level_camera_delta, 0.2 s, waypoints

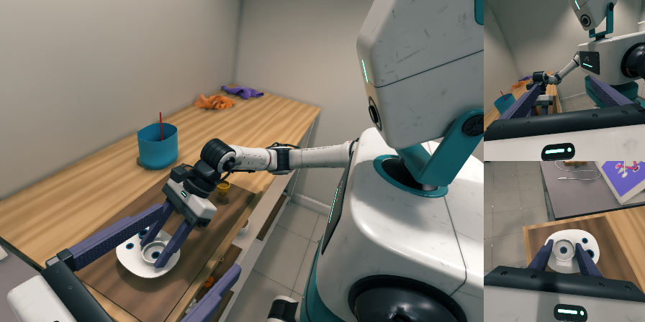R -136 520 364, -48 77 -42, -66 0 75, 57. L -34 288 217, 59 7 81, 80 5 -59, 128. Base. Camera 590, 7 57 82, 99 -12 0

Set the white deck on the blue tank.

R480440550500534500488 L500500500 B499500500
